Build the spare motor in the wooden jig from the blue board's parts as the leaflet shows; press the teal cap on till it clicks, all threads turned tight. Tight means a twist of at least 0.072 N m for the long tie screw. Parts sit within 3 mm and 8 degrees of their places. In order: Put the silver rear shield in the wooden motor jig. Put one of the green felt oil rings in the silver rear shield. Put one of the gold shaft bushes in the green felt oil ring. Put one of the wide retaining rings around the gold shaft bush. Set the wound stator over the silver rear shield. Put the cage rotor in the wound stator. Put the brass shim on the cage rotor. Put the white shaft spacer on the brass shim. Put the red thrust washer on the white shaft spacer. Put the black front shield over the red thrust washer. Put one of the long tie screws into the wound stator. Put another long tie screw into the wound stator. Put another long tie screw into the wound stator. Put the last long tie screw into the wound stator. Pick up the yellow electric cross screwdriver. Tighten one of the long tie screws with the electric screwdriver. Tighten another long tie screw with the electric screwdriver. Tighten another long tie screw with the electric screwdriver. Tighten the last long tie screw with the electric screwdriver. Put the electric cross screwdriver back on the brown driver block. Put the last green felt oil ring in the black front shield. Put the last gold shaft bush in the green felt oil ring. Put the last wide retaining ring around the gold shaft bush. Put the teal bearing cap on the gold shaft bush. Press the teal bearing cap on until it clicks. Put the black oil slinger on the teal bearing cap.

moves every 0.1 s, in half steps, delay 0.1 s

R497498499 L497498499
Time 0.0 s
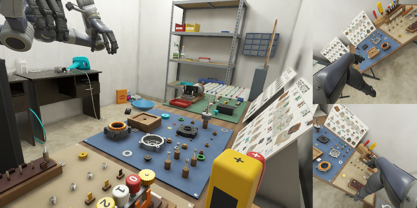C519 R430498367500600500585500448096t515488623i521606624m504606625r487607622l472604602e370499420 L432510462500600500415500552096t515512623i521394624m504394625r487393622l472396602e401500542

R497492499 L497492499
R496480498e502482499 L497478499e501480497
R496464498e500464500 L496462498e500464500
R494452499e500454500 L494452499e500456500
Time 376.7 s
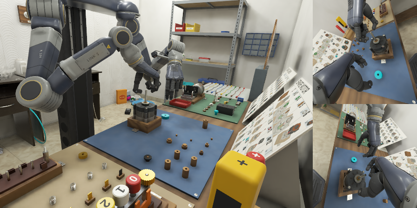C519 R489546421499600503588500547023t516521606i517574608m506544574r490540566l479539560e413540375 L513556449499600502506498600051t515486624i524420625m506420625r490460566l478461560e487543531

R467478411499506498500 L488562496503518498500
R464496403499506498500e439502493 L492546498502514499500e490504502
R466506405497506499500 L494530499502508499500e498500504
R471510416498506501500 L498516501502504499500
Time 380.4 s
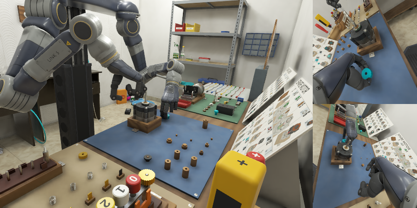C519 R477545385500600500592500540023t516521606i517574608m506544574r490540566l479539560e395541375 L511578448501600506521494598031t515478624i524433625m506431625r490460564l479461558e478547531

L497478499t502480495r500500497
L497466499500502500500r500500497l500500498
L492452496498504501500r500500497l500500498
L486438487500506500500t500492498i499505499m500505499l500500498
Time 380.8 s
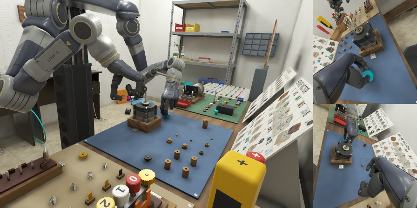C519 R477545385500600500592500540023t516521606i517574608m506544574r490540566l479539560e395541375 L511574448501600506521494598008t516463621i523441623m506439622r490460560l479461555e481546531

L479426480500506500500i499504500m500504500r500499497l500499498
R498500501 L480440482500504500500t498510505i501496503m501498503r500500507l500500506
L490472492t498509505i501497503m501498504
Lt499506504i501499502m501500503
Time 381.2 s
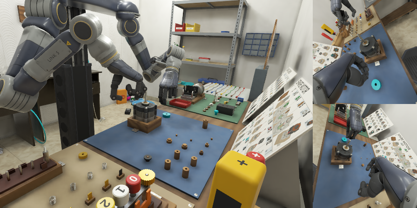C519 R477545385500600500592500540023t516521606i517574608m506544574r490540566l479539560e395541375 L508560444501600505525494597000t516459620i523444623m506443623r490460560l479460554e491542529

Lt500498502i500503501m500504501
L498500501t500496500i500505500m500506500
Lt500498500i500502500m500501500
L503500508t500511500i500488500m500488500
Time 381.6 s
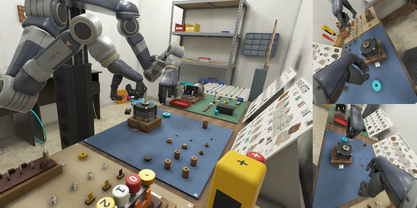C519 R477545385500600500592500540023t516521606i517574608m506544574r490540566l479539560e395542375 L508560444501600505525495597003t515463625i523445626m506445626r490460566l479461559e491542528

L507504517500498500500t500520500i500483500m500479500
L514516527500496500500t500522500i500481500m500480500
L518532534500496500500i500485500m500486500
L517540532500496500500
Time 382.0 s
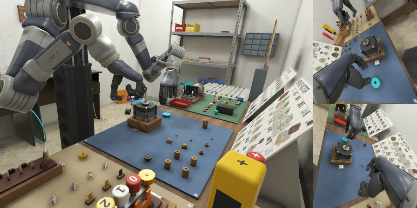C519 R477545385500600500592500540023t516521606i517574608m506544574r490540566l479539560e395542375 L510561447501600505524495597037t515480625i524429626m507426626r490460566l479461559e488543530

L512542524499496498500
L507534514
L503524508500498500500
L499514503
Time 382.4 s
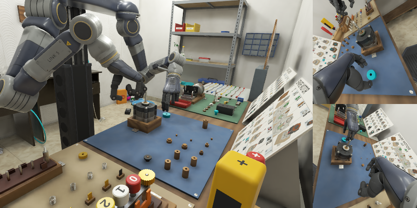C519 R477545386500600500592500540023t516521606i517574608m506544574r490540566l479539560e395542375 L513570452501600505521495598052t515487625i524420626m507420626r490460566l479461559e480546532

hold
hold
hold
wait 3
L498512501
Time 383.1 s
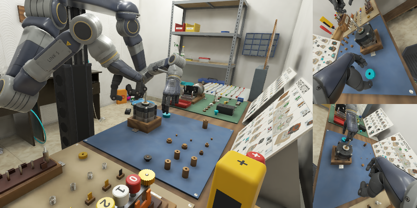C519 R477545385500600500592500540023t516521606i517574608m506544574r490540566l479539560e395542375 L513572452501600505521495598052t515487625i524420626m507420626r490460566l479461559e478547532

L498526501
L498530501
L499526503
L498514501
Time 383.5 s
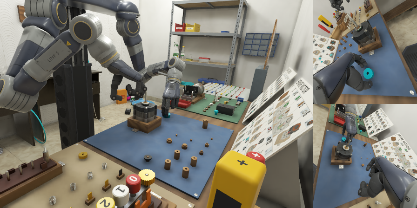C519 R477545385500600500592500540023t516521606i517574608m506544574r490540566l479539560e395542375 L513576452501600505521495598052t515487625i524420626m507420626r490460566l479461559e476548531

L498504501
hold
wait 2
Lt500494500i500505500m500506500
hold
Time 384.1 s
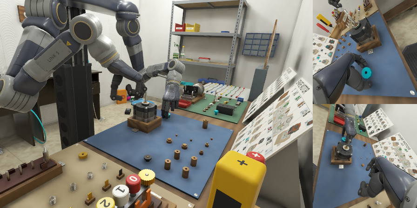C519 R477545385500600500592500540023t516521606i517574608m506544574r490540566l479539560e395542375 L513578452501600505521495598052t515487625i524420626m507420626r490460566l479461559e474549531

Lt500494500i500506500m500506500
Lt500495500i500506500m500506500
Lt500496500i500506500m500506500
Lt500495500i500506500m500506500
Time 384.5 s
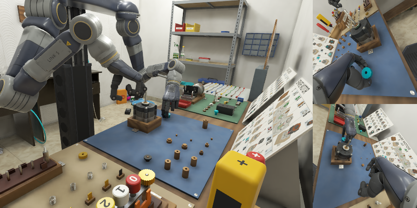C519 R477545385500600500592500540023t516521606i517574608m506544574r490540566l479539560e395542375 L513578452501600505521495598037t515480625i524427626m507427626r490460566l479461559e474549531

Lt500500499i500506500m500501500
Lt500495499i500503499m500503499
Lt501486497i499505498m499506497r500500498l500500498
Lt502482496i499506498m499508497r500500497
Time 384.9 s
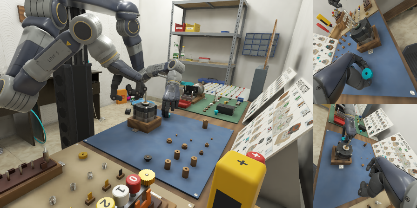C519 R477545385500600500592500540023t516521606i517574608m506544574r490540566l479539560e395542375 L513578452501600505521495598033t515480624i524432626m507431626r490460566l479461559e475549531

L498496501i499507498l501500497
L498488501r500500497
L498478501r500500497l501499498
L497468499500502500500t500485497r500500497l500500498
